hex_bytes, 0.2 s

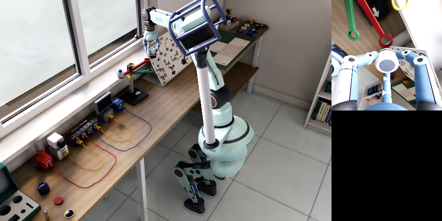R -98 1022 1876, 1 100 1, 16 -1 99, 45, tips 0 -30 146, 26 15 146, -27 16 146. Base. Camera 1309, 0 63 78, 100 0 0

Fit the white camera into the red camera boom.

8797A982080481B800CA0800800800800800800800800800800800800
